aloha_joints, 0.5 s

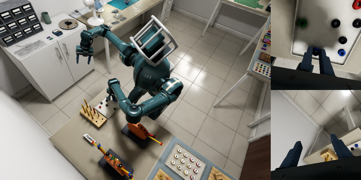R joints 145 84 -113 121 -81 98 -33, 374 -370 239, 34 0 -94, -88 34 -32, 67. L joints 99 1 -102 107 -85 77 -59, 303 -70 34, 0 1 -100, 28 -96 -1, 17. Torso joints 273. Base. Camera 610 473 1036, -40 -42 -81, -78 62 7
[1.728, 0.019, -1.781, 1.872, -1.476, 1.339, -1.035, 0.15, 2.536, 1.460, -1.977, 2.117, -1.408, 1.716, -0.571, 0.61, 0.273, 0.000, 0.000, 0.000]

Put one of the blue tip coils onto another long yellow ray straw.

[1.831, 0.096, -1.672, 1.673, -1.319, 1.483, -1.312, 0.10, 2.536, 1.459, -1.976, 2.116, -1.407, 1.716, -0.572, 0.61, 0.273, 0.000, 0.000, 0.000]
